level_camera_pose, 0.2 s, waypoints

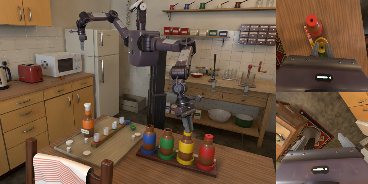R -496 153 1782, 0 100 0, -33 0 94, 110. L 265 449 860, 25 93 -28, -74 0 -68, 22. Base. Camera 646, 1 29 96, 100 -3 0
R376538696500600500467500594110 L566612465525593472426500432022 B500500500

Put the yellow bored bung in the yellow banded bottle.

R376538694500600500467500594110 L566612465524594474426500433022
